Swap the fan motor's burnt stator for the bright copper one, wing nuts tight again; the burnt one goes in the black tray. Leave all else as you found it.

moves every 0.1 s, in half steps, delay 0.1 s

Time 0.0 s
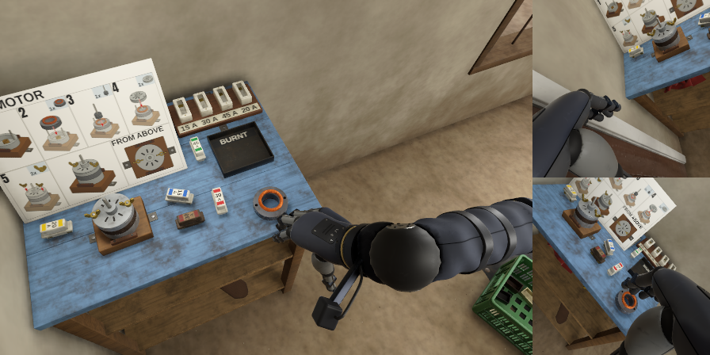C558 R520643300500600500432500573096t515488623i521606624m504606625r487607622l472604602e612618303 L444643240500600500569500427096t515512623i521394624m504394625r487393622l472396602e452654170

hold
B500500497
B502500490
B504500480
R502500502 B505500469
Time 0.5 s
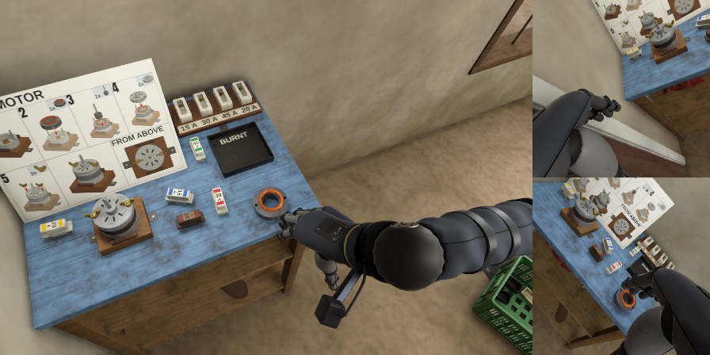C558 R522643301500600500433500574096t515488623i521606624m504606625r487607622l472604602e613618303 L445642242500600500567500426096t515512623i521394624m504394625r487393622l472396602e452654171

L502500504 B506500459
R504500502 B508500450
L504498502 B509499443
R502500502 B511499436
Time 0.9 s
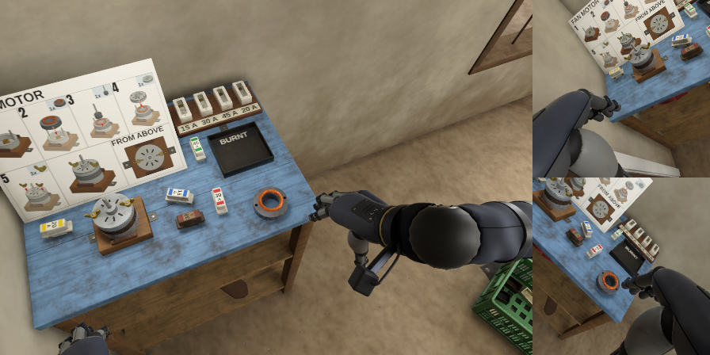C558 R538643310500600500443500582096t515488623i521606624m504606625r487607622l472604602e626618301 L454642262500600500557500418096t515512623i521394624m504394625r487393622l472396602e452654188

B512499431
L500500502 B512499426
R502500500 B512499422
B513499419
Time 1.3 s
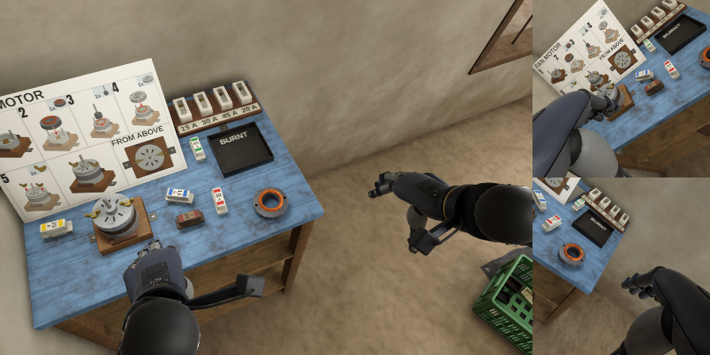C558 R565643320500600500462500592096t515488623i521606624m504606625r487607622l472604602e649618292 L473643291500600500539500408096t515512623i521394624m504394625r487393622l472396602e455654218

B514499418
L502500500 B514499419
B513499421
B512499424
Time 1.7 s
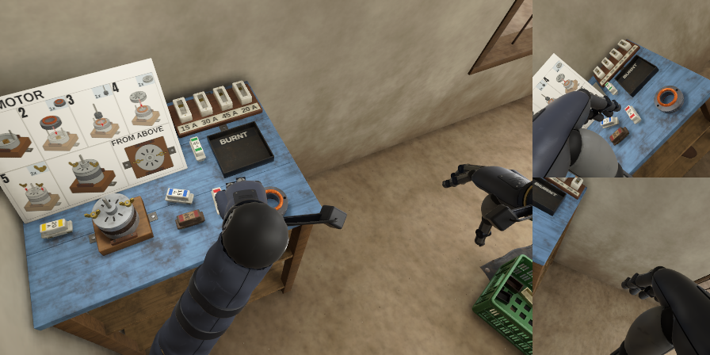C558 R598643324500600500485500599096t515488623i521606624m504606625r487607622l472604602e673618276 L502643318500600500515500401096t515512623i521394624m504394625r487393622l472396602e467654252

B512499428
B511499434
L498500500 B510499440
R498500500 B509499448
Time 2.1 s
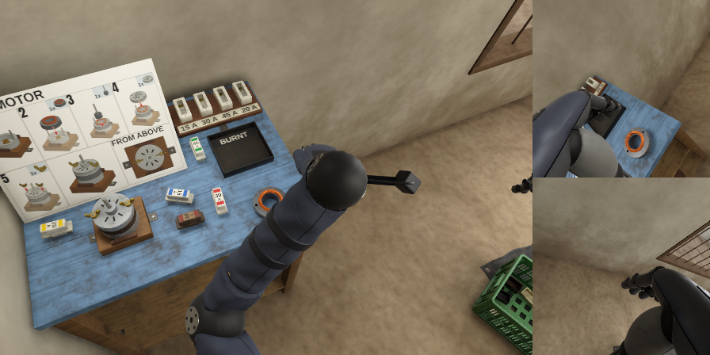C558 R627643320500600500506500600096t515488623i521606624m504606625r487607622l472604602e691618258 L532643335500600500494500400096t515512623i521394624m504394625r487393622l472396602e484654278

B507499456
L498500498 B505500466
R496498498 L496500498 B504500475
R496498500 B503500485
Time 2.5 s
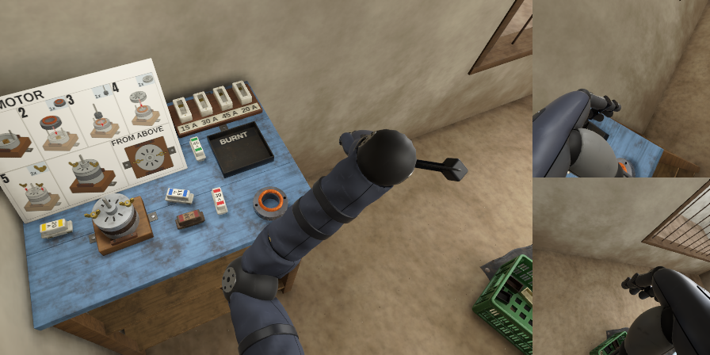C558 R643643316500600500518500598096t515488623i521606624m504606625r487607622l472604602e700618244 L550643342500600500482500402096t515512623i521394624m504394625r487393622l472396602e497654293

R496500502 L496500500 B502500495
B507500507
B518500519
B531501531
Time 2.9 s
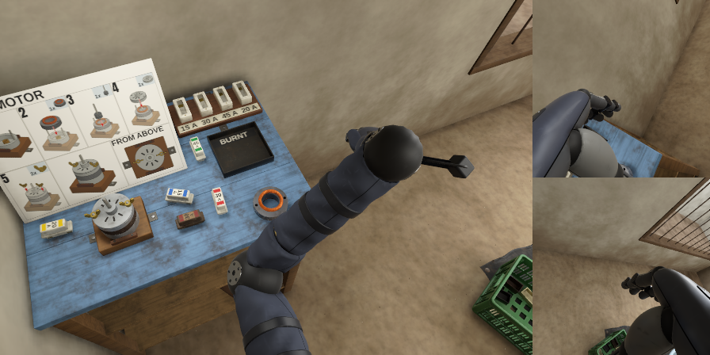C558 R644643317500600500519500598096t515488623i521606624m504606625r487607622l472604602e701618244 L551642343500600500482500402096t515512623i521394624m504394625r487393622l472396602e500654296

R498504512 L498506510 B542501542
L496506510 B550502550
B557503557
L496500498 B563503562
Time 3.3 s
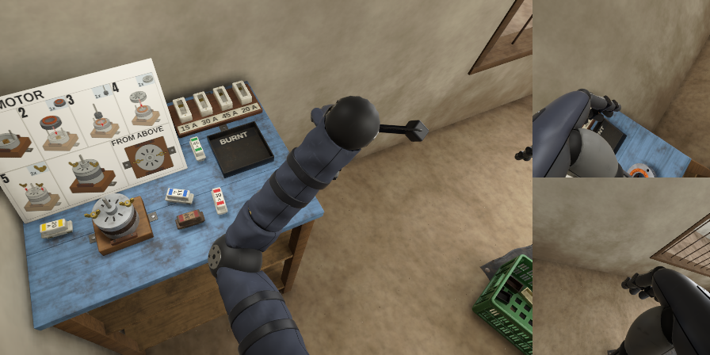C558 R630643345500600500506500600096t515488623i521606624m504606625r487607622l472604602e697618275 L534643359500600500494500400096t515512623i521394624m504394625r487393622l472396602e491654303

R496498500 B566504563
L498502502 B567504565
B565504563
B562503559
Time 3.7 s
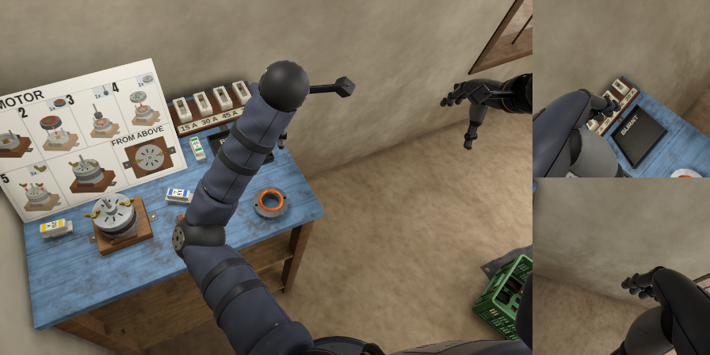C558 R602643381500600500487500599096t515488623i521606624m504606625r487607622l472604602e681618324 L506643376500600500513500401096t515512623i521394624m504394625r487393622l472396602e474654313

B556503554
B548502547
R502498496 B539502537
L504496496 B528501526
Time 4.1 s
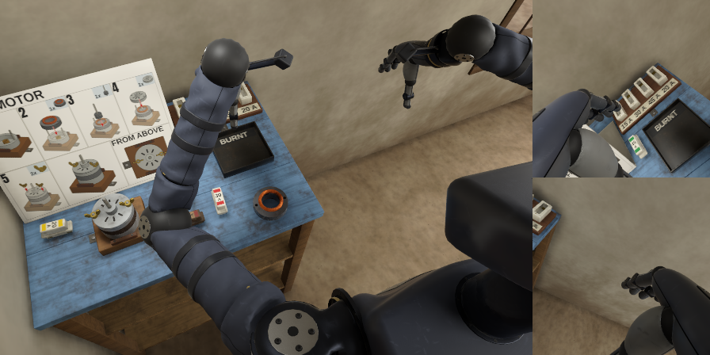C558 R576643406500600500472500596096t515488623i521606624m504606625r487607622l472604602e661618364 L481643386500600500528500404096t515512623i521394624m504394625r487393622l472396602e458654319

R504498494 B516501515
R508498494 L506496496
R508496494
hold
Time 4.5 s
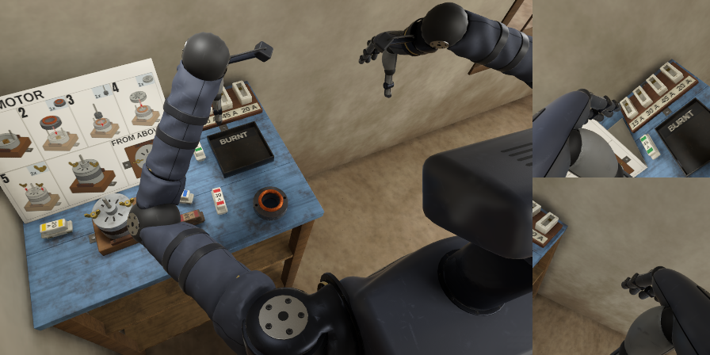C558 R569643411500600500468500595096t515488623i521606624m504606625r487607622l472604602e654618376 L475643388500600500532500405096t515512623i521394624m504394625r487393622l472396602e453654321

hold
hold
hold
hold
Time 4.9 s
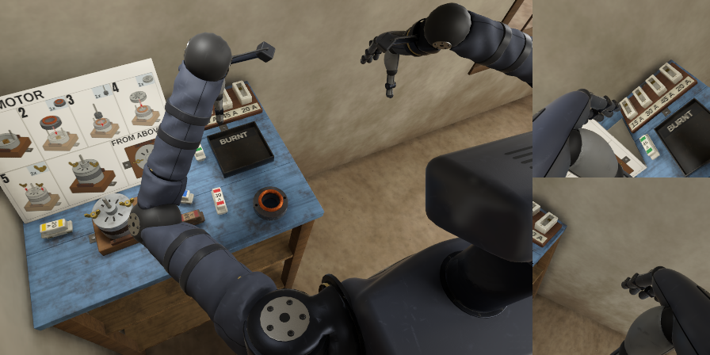C558 R569643411500600500468500595096t515488623i521606624m504606625r487607622l472604602e654618375 L475643388500600500532500405096t515512623i521394624m504394625r487393622l472396602e453654321

hold
hold
hold
Lt502499500i500499499 B500500500
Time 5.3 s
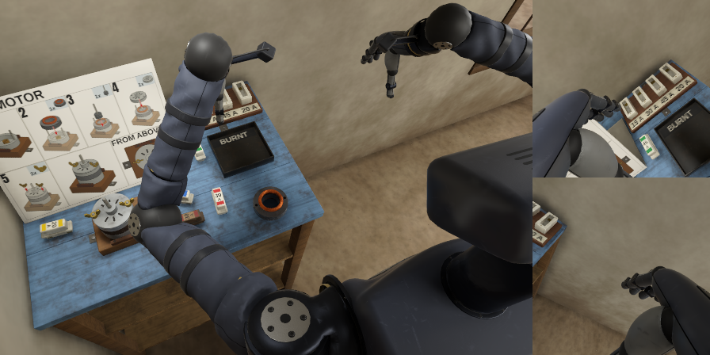C558 R569643411500600500468500595096t515488623i521606624m504606625r487607622l472604602e654618375 L475642388500600500532500405096t515512623i521394624m504394625r487393622l472396602e453654321

Lt527482502i501494497m500494499r500498500
Lt554452492i503477488m500480496r499489496l498497498
Lt555425473i504470481m500467488r497476488l495493495
Lt522414456i504475480m500467484r496474484l491486489
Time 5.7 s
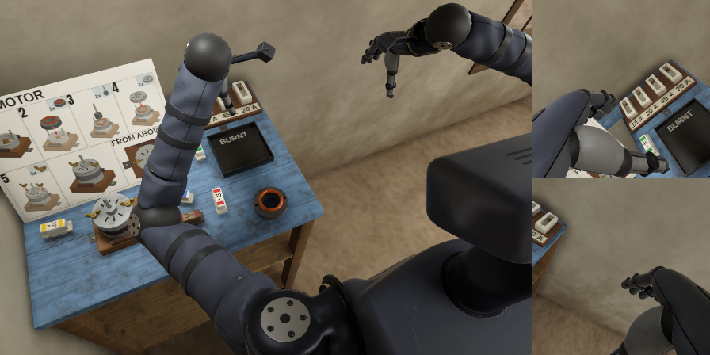C558 R569643411500600500468500595096t515488623i521606624m504606625r487607622l472604602e654618375 L475642388500600500532500405087t560481621i523378616m504379623r487385619l471395602e453654321

Lt487431460m500480486r496476481l491485486
Lt478461476m500490491
Lt490488492i501498498m501495495r499493493
Lt496501504i501504505m500512509r500503504l498498497
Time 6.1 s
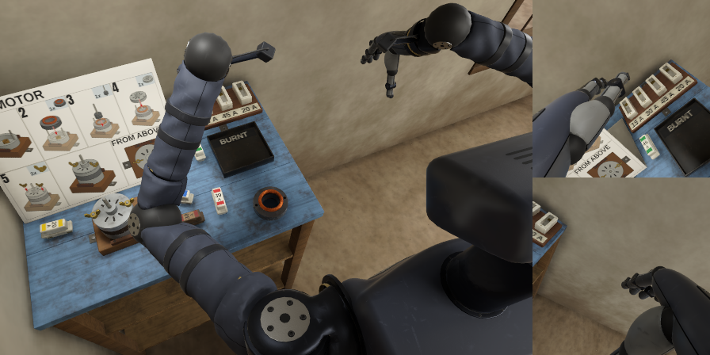C558 R569643411500600500468500595096t515488623i521606624m504606625r487607622l472604602e654618375 L475643388500600500532500405029t561399576i526360600m504351606r482357599l462382591e453654321

Lt493509512i502514512m500569520r502537522l501514510
Lt485515516i502520516m501604487r506588510l508556512
Lt478519515i502522514m501584448r507597463l515578481
Lt480511507i501514508m501536443r505559438l513559451
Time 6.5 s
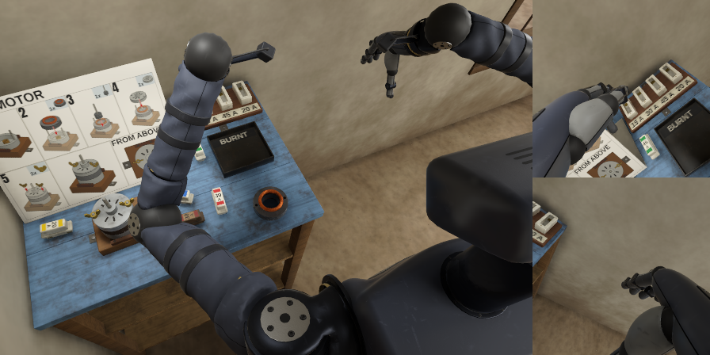C558 R569643411500600500468500595096t515488623i521606624m504606625r487607622l472604602e654618375 L475643388500600500532500405000t549411591i529377614m505444610r487427618l467424608e453654321

Lt488507502i500510505m500505470l509520456
Lt496502498l503501481
Lt499503499m500500497l501499495
L494502494t500502501l500499496
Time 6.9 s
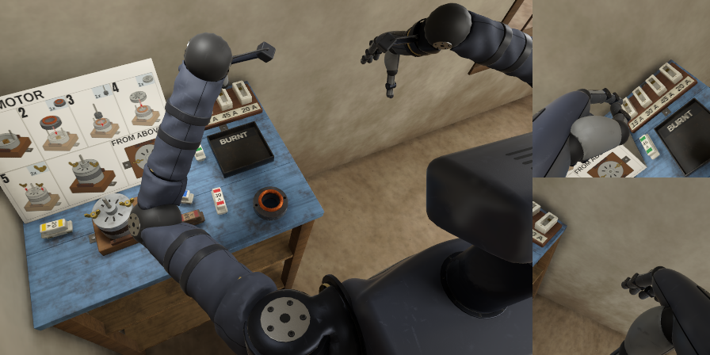C558 R569643411500600500468500595096t515488623i521606624m504606625r487607622l472604602e654618375 L475643388500600500532500405000t533420594i529390621m505460565r490462559l478464558e453654321

L478508478t500502501l500500498e472498470
L458514460500498500500l500499499e448494440
L438520440500496500500e428488408
L426526426e432496392
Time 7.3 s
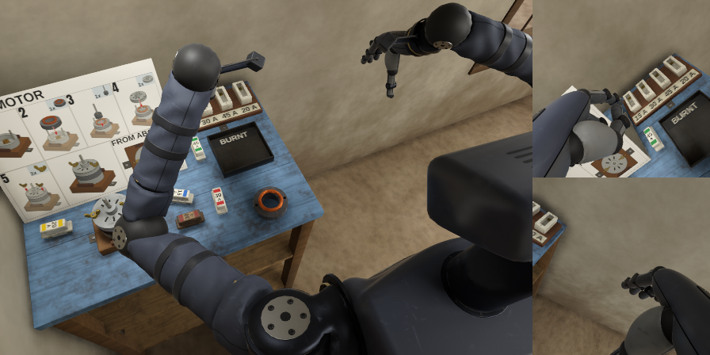C558 R569643411500600500468500595096t515488623i521606624m504606625r487607622l472604602e654618375 L469645382500600500533500406000t533422595i529390622m505460564r491462559l478463555e448654314

L422528422500496498500e446508388
L424526424
L424526426500496500500
L422528426
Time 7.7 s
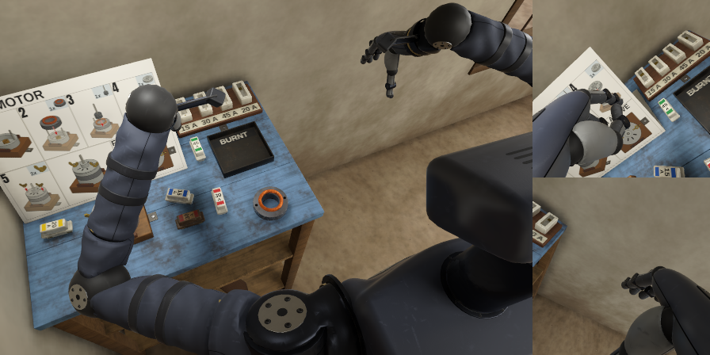C558 R569643411500600500468500595096t515488623i521606624m504606625r487607622l472604602e654618375 L453651366500600500535500406000t533422595i529390622m505460564r491462559l478462555e436654290

L422528424498496500500
L426526426
L434524434500498500500e498484392
L440522440500498500500e508504418
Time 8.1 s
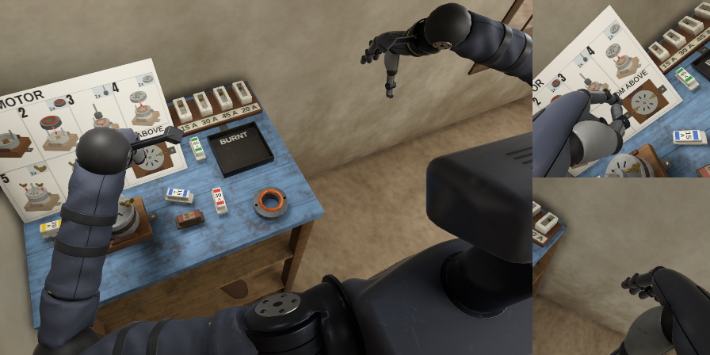C558 R569643411500600500468500595096t515488623i521606624m504606625r487607622l472604602e654618375 L437656350500600500537500407000t533422595i529390622m505460564r491462559l478462555e431651264

L436524438500496500500e520536440
L428524432
L424528426498496500500
L426528426498496500500
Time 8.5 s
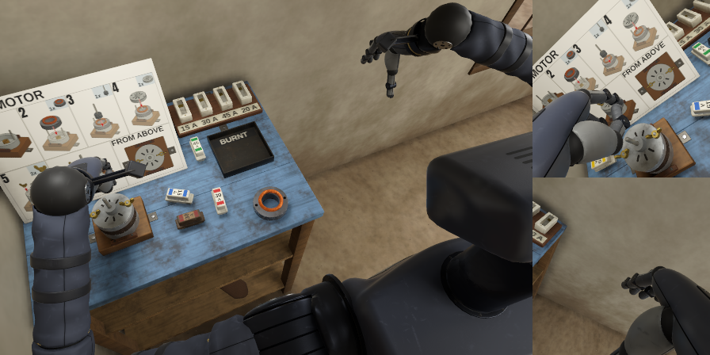C558 R569643411500600500468500595096t515488623i521606624m504606625r487607622l472604602e654618375 L423661336500600501539501408000t533422595i529390622m505460564r491462559l478462555e435658249

L442522440498496500500
L460516460
L478510478
L490504492
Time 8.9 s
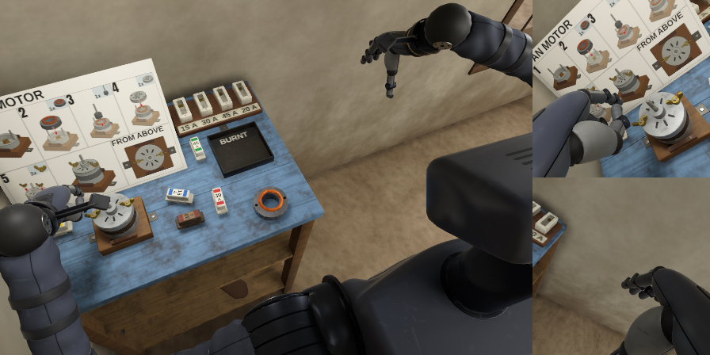C558 R569643411500600500468500595096t515488623i521606624m504606625r487607622l472604602e654618375 L412665325501600501541500409000t533422595i529390622m505460564r491462559l478462555e441668245

hold
hold
L508512492
L516524484500500502500
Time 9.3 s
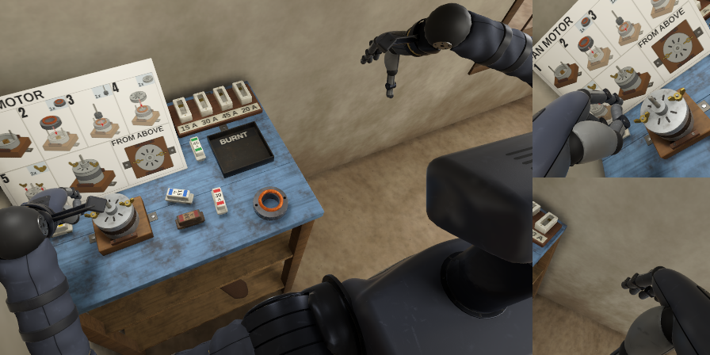C558 R569643411500600500468500595096t515488623i521606624m504606625r487607622l472604602e654618375 L411666324500600500541500409000t533422595i529390622m505460564r491462559l478462555e441668245

L518544482
L514558484
L508558490
L504550496
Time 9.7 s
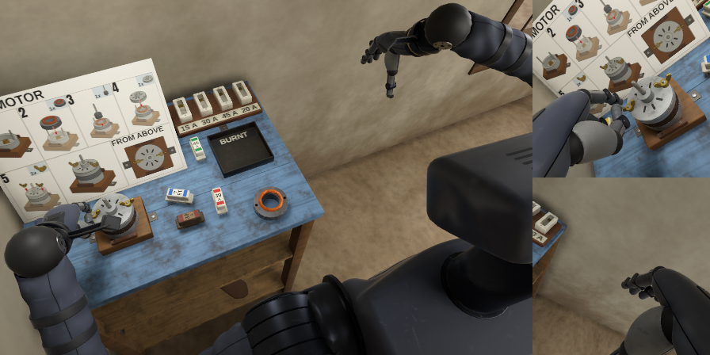C558 R569643411500600500468500595096t515488623i521606624m504606625r487607622l472604602e654618375 L414676320500600500541500409000t533422595i529390622m505460564r491462559l478462555e447676242

L500538500
L500526500
L500514500
hold
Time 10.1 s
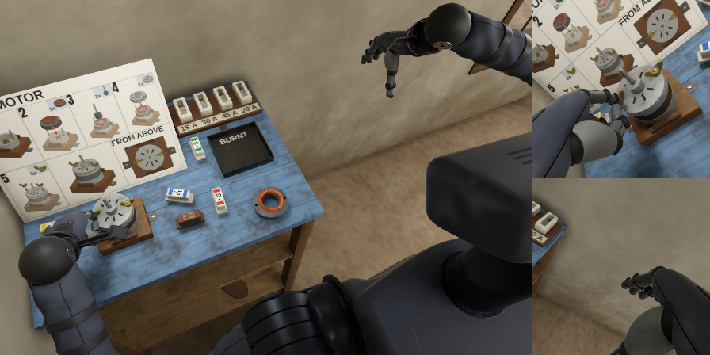C558 R569643411500600500468500595096t515488623i521606624m504606625r487607622l472604602e654618375 L414683320500600500541500409000t533422595i529390622m505460564r491462559l478462555e452680240

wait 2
L502498502
L504498508
L504500510
L504502510
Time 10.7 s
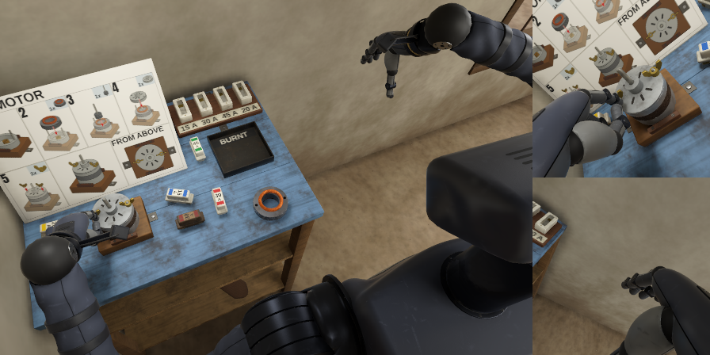C558 R569643411500600500468500595096t515488623i521606624m504606625r487607622l472604602e654618375 L415683321500600500541500409000t533422595i529390622m505460564r491462559l478462555e452681240

L502502510
L500500512
L500498512
L500500512
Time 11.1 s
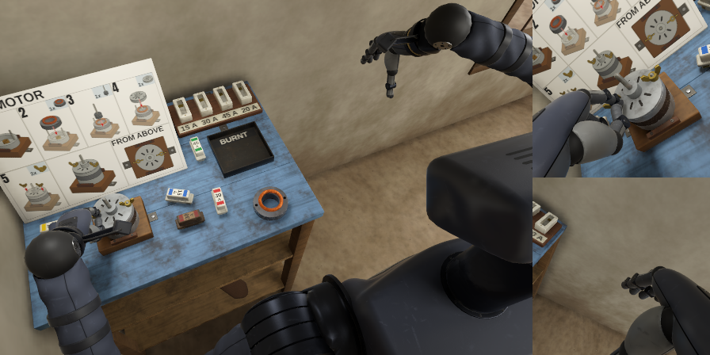C558 R569643411500600500468500595096t515488623i521606624m504606625r487607622l472604602e654618375 L415684323500600500541500409000t533422595i528392622m505460564r491462559l478462555e451680241

L496502514i501497499
L492502512
L492502512498500500500i502493497
L490504510i502491496
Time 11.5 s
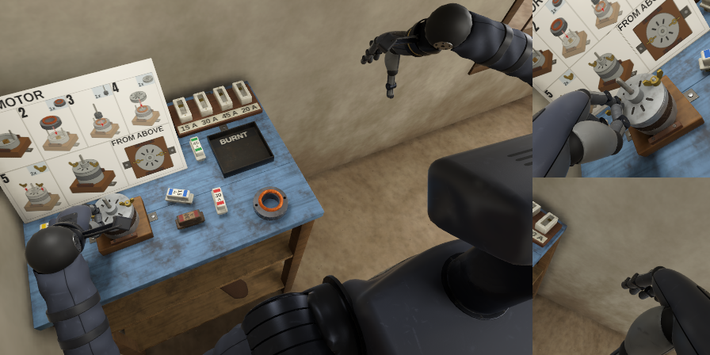C558 R569643410500600500468500595096t515488623i521606624m504606625r487607622l472604602e654618375 L415683325499600501541501409000t533422595i528396624m505460564r491462559l478462555e450679242

L488504508
L486500504i500492497
L486498500i499494498
L486498500i498494498
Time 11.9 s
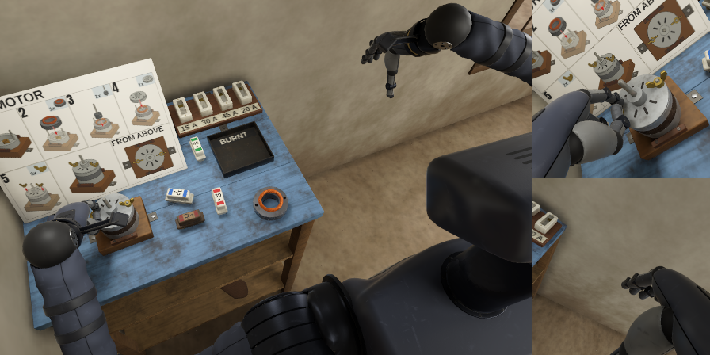C558 R569643411500600500468500595096t515488623i521606624m504606625r487607622l472604602e654618375 L413684327500600500541500409000t533422595i531391621m505460564r491462559l478462555e448678243

L486498498i497495498
L486500494
L488500492i496498499
L488500490
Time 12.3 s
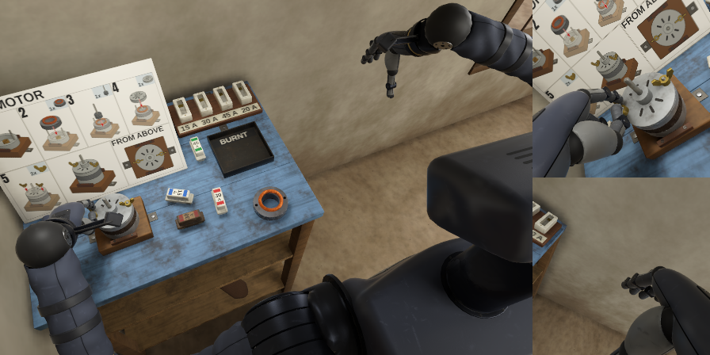C558 R569643411500600500468500595096t515488623i521606624m504606625r487607622l472604602e654618375 L411683326500600499540500408000t533422595i531387620m505460564r491462559l478462555e448678244

L490500488i496500500
L492500488
L496500486i497504502
L496500486i497505503
